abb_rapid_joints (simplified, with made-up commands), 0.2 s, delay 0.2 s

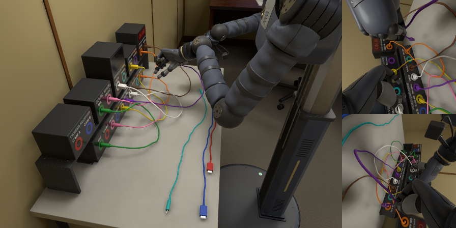R joints -17 50 -22 131 6 -36 -28, 422 -219 149, 70 -27 -66, 36 93 0, 0, tips 15 38 126, 17 53 126, 6 45 63, -10 43 56, -22 42 51. L joints 22 2 -63 103 -26 -76 -7, 491 -66 171, 63 42 -65, -56 83 -1, 15, tips 15 -26 124, 15 -68 125, 6 -43 74, -10 -41 66, -22 -39 60. Torso joints 800. Base. Camera 266 829 673, 15 -78 -61, -98 -18 0
T_ROB_R: MoveAbsJ [-16.9,49.9,-22.2,131.3,6.2,-36.4,-28.1], v10, fine, tool0;
T_ROB_R: g_MoveTo 0.0;
T_ROB_R: Set_thumb [15.5,38.0,125.8];
T_ROB_R: Set_index [16.6,53.1,126.0];
T_ROB_R: Set_middle [6.0,44.6,62.7];
T_ROB_R: Set_ring [-9.9,43.0,55.7];
T_ROB_R: Set_little [-22.0,41.9,51.1];
T_ROB_L: MoveAbsJ [22.5,2.1,-63.0,103.1,-26.1,-75.9,-7.0], v10, fine, tool0;
T_ROB_L: g_MoveTo 14.6;
T_ROB_L: Set_thumb [14.6,-25.9,124.1];
T_ROB_L: Set_index [14.8,-67.7,125.2];
T_ROB_L: Set_middle [6.2,-43.3,74.4];
T_ROB_L: Set_ring [-10.3,-40.7,65.6];
T_ROB_L: Set_little [-21.7,-38.7,59.7];
Set_torso [800.1];
Set_base [0.0,0.0,0.0];

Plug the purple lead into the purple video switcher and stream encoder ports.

T_ROB_R: MoveAbsJ [-25.3,34.9,-19.7,127.5,-10.7,-37.3,-25.3], v300, fine, tool0;
T_ROB_R: Set_thumb [16.4,58.0,118.9];
T_ROB_R: Set_index [19.6,34.7,119.2];
T_ROB_R: Set_middle [6.0,44.6,62.6];
T_ROB_R: Set_ring [-10.8,42.7,55.7];
T_ROB_R: Set_little [-21.6,41.9,51.2];
T_ROB_L: Set_thumb [14.7,-25.5,124.2];
T_ROB_L: Set_index [14.6,-67.4,125.2];
T_ROB_L: Set_middle [6.1,-43.7,74.0];
T_ROB_L: Set_ring [-10.3,-40.8,65.2];
T_ROB_L: Set_little [-21.4,-38.7,59.8];
Set_base [0.1,0.0,0.0];
